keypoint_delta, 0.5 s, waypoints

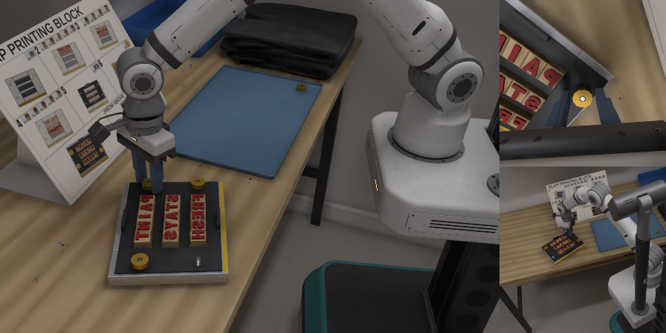R -162 613 783, 0 100 0, -74 0 68, 36. Camera 655, 3 59 81, 100 -5 0

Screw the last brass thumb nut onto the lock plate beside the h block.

R508479511502500503497500496
